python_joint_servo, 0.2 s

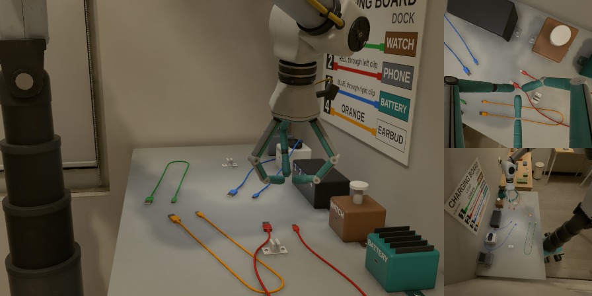R joints 45 82 -71 101 -93 60 -52, 403 -392 78, 7 17 -98, -37 -91 -18, 16, tips 0 -14 168, 13 7 167, -13 7 167. Torso joints 447. Base. Camera -10 -1019 362, 40 88 -27, 91 -42 0
arm.servo_j([0.792, 1.435, -1.233, 1.764, -1.615, 1.045, -0.899])
arm.gripper.move(0.016)
arm.move_thumb(0.000, -0.014, 0.168)
arm.move_index(0.013, 0.007, 0.167)
arm.move_middle(-0.013, 0.007, 0.167)
torso.move(0.447)
base.move(0.000, 0.000, 0.000)

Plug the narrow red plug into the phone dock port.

arm.servo_j([0.766, 1.357, -1.245, 1.650, -1.630, 1.004, -0.935])
arm.gripper.move(0.017)
arm.move_thumb(0.000, -0.015, 0.168)
arm.move_index(0.012, 0.007, 0.168)
arm.move_middle(-0.012, 0.007, 0.168)
